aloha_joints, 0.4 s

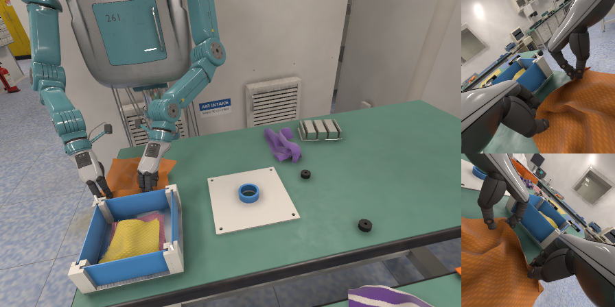R joints 25 14 -37 71 16 -43 19, 520 -117 21, 3 8 -100, 97 25 5, 0, tips 16 39 126, 23 49 125, 4 49 126. L joints 33 4 -49 59 14 -39 29, 520 10 20, 1 -15 -99, -95 31 -5, 15, tips 15 -32 124, 21 -62 125, 4 -62 125. Torso joints 436. Base. Camera 1102 175 503, -81 10 -57, 18 98 -8
[0.577, 0.072, -0.849, 1.035, 0.252, -0.686, 0.503, 0.16, 0.015, -0.032, 0.124, 0.021, -0.062, 0.125, 0.004, -0.062, 0.125, 0.439, 0.236, -0.645, 1.237, 0.271, -0.754, 0.336, 0.00, 0.016, 0.039, 0.126, 0.023, 0.049, 0.125, 0.004, 0.049, 0.126, 0.436, 0.000, 0.000, 0.000]

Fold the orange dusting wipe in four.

[0.556, 0.077, -0.840, 1.072, 0.147, -0.734, 0.592, 0.16, 0.015, -0.032, 0.124, 0.021, -0.062, 0.125, 0.004, -0.062, 0.125, 0.440, 0.235, -0.645, 1.235, 0.271, -0.752, 0.336, 0.00, 0.017, 0.063, 0.117, 0.020, 0.036, 0.120, 0.005, 0.041, 0.122, 0.436, 0.000, 0.000, 0.000]
